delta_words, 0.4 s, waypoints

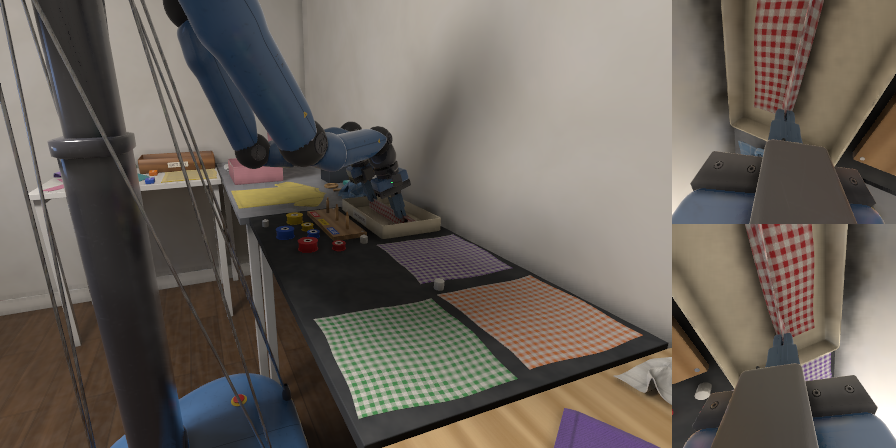R 181 329 1064, 32 94 11, 89 -34 31, 2. L 116 328 1246, 32 94 12, -88 34 -32, 2. Base. Camera 1151, 0 32 95, 100 1 0

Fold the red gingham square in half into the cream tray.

R left 18 down 17 near 6 close 1 L left 18 down 18 near 7 close 1 B500500500
